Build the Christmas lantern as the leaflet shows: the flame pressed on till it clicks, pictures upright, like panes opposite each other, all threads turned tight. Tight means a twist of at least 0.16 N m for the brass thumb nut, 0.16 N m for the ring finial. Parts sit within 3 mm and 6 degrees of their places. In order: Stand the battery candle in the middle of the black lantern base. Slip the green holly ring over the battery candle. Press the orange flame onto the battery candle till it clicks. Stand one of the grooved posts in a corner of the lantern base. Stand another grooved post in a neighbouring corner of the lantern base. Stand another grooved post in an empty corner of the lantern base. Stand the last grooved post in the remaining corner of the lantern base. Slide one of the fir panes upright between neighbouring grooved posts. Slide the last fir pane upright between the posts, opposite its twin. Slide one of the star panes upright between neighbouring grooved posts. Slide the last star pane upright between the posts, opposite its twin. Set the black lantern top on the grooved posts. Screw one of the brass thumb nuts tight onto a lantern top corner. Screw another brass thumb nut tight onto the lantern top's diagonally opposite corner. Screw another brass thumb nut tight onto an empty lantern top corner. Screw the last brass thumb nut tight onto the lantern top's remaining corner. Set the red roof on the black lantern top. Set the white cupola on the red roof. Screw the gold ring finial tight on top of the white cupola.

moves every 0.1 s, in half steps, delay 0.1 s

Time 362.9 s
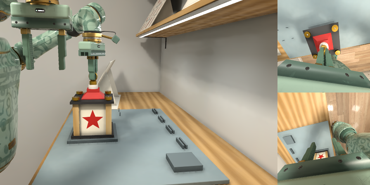C510 R448509371500600499401499485055e416483313 L458524449500600500470500405003e424470512

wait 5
L498498500500500500540
L498500500500500500540
L498502500500500500529
hold
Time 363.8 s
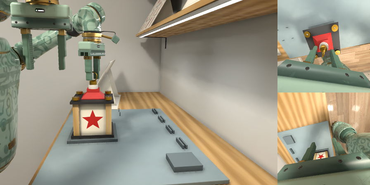C510 R448509371500600499401500485055e416483313 L458524449500600500470500405048e424470512

hold
L500498500500472500500
L500498500500430500500
L498500502500404500500
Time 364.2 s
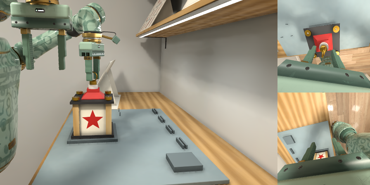C510 R448509371500600499401500485055e416483313 L458525449500600500485500401050e424470512

L498500502500398500500
L500498502500398500500
L500498500500398500500
L498500500500396500500
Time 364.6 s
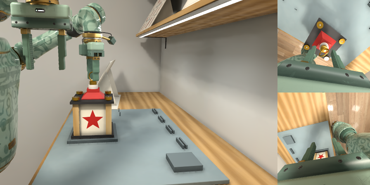C510 R448509371500600499401500485055e416483313 L458525449499600501558501418050e424471513

L498500500500396498500
L498498502500396498500
L498498502500398500500
L498500500500398500500
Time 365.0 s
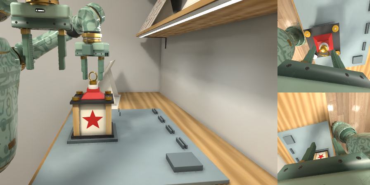C510 R448509371500600499401500485055e416483313 L458525449500600501599500483050e425471513

L500500500500398500500
L498500500500396500500
L498498500500396500500
L498498500500398500500
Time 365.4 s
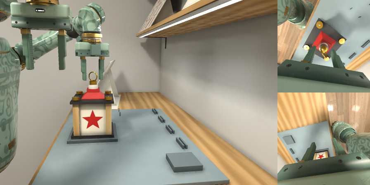C510 R448509371500600499401499485055e416483313 L458525449499600501582500557050e425472513

L498500500500396498500
L498500500500396498500
L498498500500398500500
L498498500500396500500
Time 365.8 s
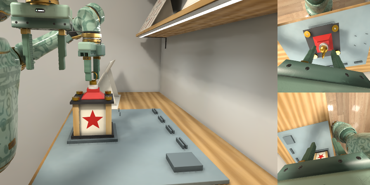C510 R448509371500600499401499485055e416483313 L458525449500600501518500598050e426473513

L500500500500396500500e508516503
L498500500500396500500
L500500500500398500500
L498498500500398500500
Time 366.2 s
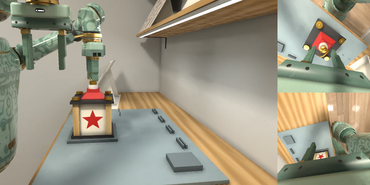C510 R448509371500600499401499485055e416483313 L458525449500600500444499583050e427475514

L498500500500396500500
L500500500500396500500
L500500500500396500500
L498498500500396500500
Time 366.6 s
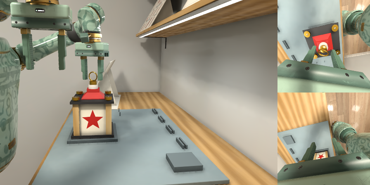C510 R448509371500600499401499485055e416483313 L458525449500600500404500529050e428477514

L498498500500398500500
L500500500500398500500
L500500500500398500500
L500500500500424500500
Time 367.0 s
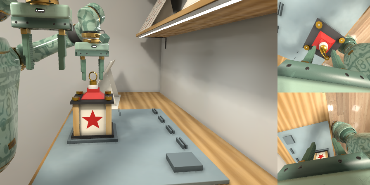C510 R448509371500600499401500485055e416483313 L458525449500600501417500445050e429479514

L498500500500466500500
L498498500500492500500
hold
hold
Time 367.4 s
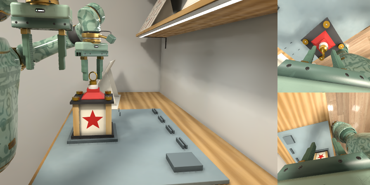C510 R448509371500600499401500485055e416483313 L458525449500600501433500426050e429480514

L500500500500500500460
L500500500500500500460
L498500502500500500460
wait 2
L500498500500500500474
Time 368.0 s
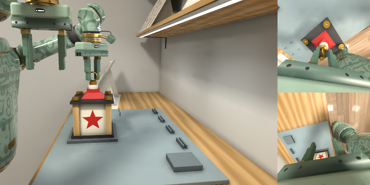C510 R448509371500600499401499485055e416483313 L458525449500600501433500426026e429480514

hold
hold
L498500498500510500500
L498500498500548500500
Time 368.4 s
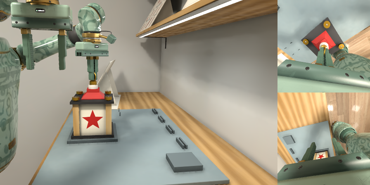C510 R448509371500600499401499485055e416483313 L458525449500600501432500426004e429480514

L498500498500586500500
L496500499500602500500
L496500499500604500500
L496500499500604500500
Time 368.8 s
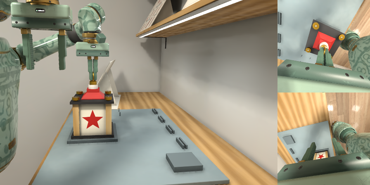C510 R448509371500600499401499485055e416483313 L458525449500600500402500479004e428478514

L496500499500606500500
L496500499500606500500
L496500499500604500500
L496500499500604500500
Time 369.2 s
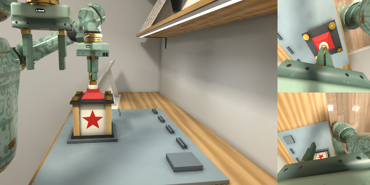C510 R448509371500600499401499485055e416483313 L458525449500600500416500554004e427476514

L494500499500606500500
L494500499500606500500
L496500499500600500500
L496500501500584500500
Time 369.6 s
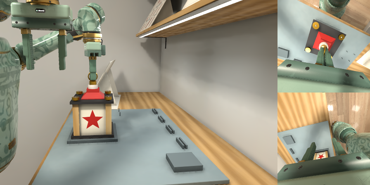C510 R448509371500600499401499485055e416483313 L458525449500600500478500598004e426474513

L496500501500568500500
L496500501500562500500
L496500501500560500500
L496500501500562500500
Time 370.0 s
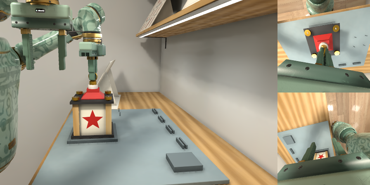C510 R448509371500600499401499485055e416483313 L458525449500600500523500597004e426473513

L496500501500562500500
L496500501500560500500
L498500502500560500500
L498500502500562500500
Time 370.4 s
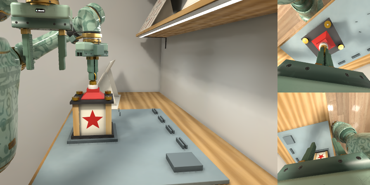C510 R448509371500600499401499485055e416483313 L458525449500600500567500574004e425473513

L496500501500562500500
L496500501500560500500
L496500501500556500500
L496500501500534500500
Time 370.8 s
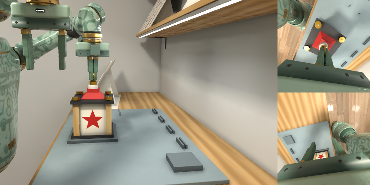C510 R448509371500600499401499485055e416483313 L458525449500600500590500543004e425472513

hold
L498500502500504500500
hold
hold
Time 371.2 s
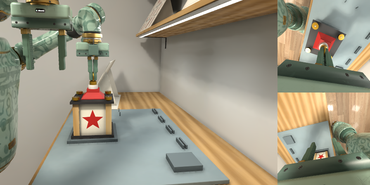C510 R448509371500600499401499485055e416483313 L458525449500600500595500530004e425472513

L498500502500526500500
L498500502500546500500
L498500502500534500500
hold
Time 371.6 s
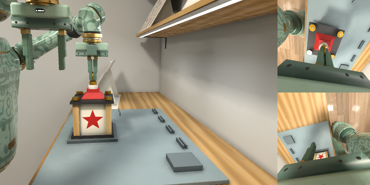C510 R448509371500600499401499485055e416483313 L458525449500600500599500511004e425472513

hold
L498500502500504500527
hold
hold
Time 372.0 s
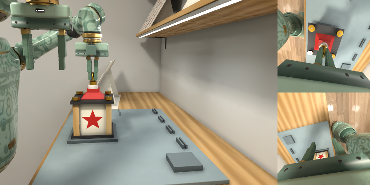C510 R448509371500600499401499485055e416483313 L458525449500600500600500508024e425472513

hold
hold
hold
L498486500
L498470500
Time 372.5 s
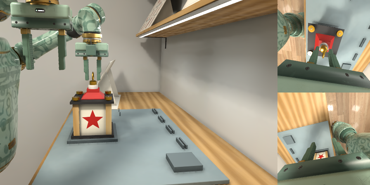C510 R448509371500600499401499485055e416483313 L458525449500600500600500508031e425472513

L498456500
L498448502
L496444514
L492444529
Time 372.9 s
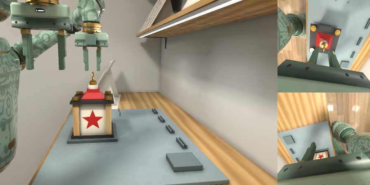C510 R448509371500600499401499485055e416483313 L458515449500600500600500508031e422467512

L486446553
L481452576
L475466589
L470482591
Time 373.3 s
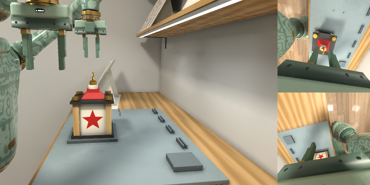C510 R448509371500600499401499485055e416483313 L455504462500600500600500508031e416462519

L472496581
L476502565
L483504544
L490504527
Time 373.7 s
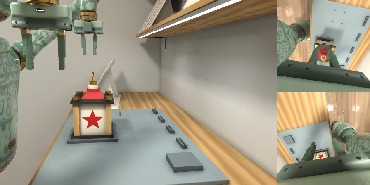C510 R448509371500600499401499485055e416483313 L450503478500600500600500508031e407462534

L494504511
hold
hold
hold
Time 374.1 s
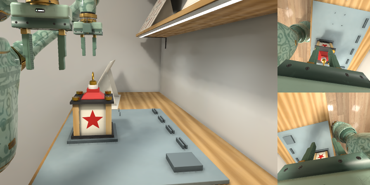C510 R448509371500600499401499485055e416483313 L449504480500600500600500508031e405463537

hold
hold
hold
hold
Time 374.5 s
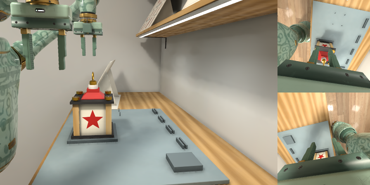C510 R448509371500600499401500485055e416483313 L449504480500600500600500508031e405463536

hold
hold
hold
hold
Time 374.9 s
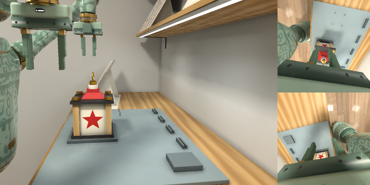C510 R448509371500600499401500485055e416483313 L449504480500600500600500508031e405463536

done
